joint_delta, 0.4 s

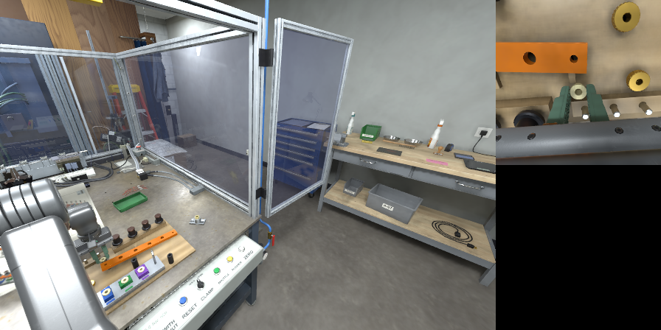R joints 0 59 59 0 61 0, 699 -62 36, 0 0 -100, 0 100 0, 22. Torso joints 432. Base. Camera -105 -68 707, 61 -67 -42, -74 -67 0

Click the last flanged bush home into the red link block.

R498478510500512502490 B500500500
